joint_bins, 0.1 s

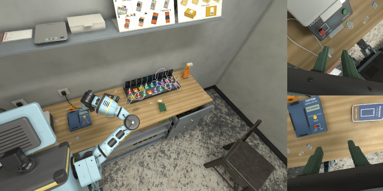R joints 154 71 -96 120 103 -98 50, 431 -343 1104, 27 1 -96, 0 -100 -1, 55. L joints 125 37 -94 83 123 -92 -1, 511 161 972, -36 -31 -88, -65 -59 47, 28. Torso joints 388. Base. Camera -232 -405 2036, 55 -29 -78, -40 -91 6

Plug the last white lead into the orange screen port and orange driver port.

128 128 128 128 128 128 128 128 128 128 128 128 129 127 129 66 128 128 128 128
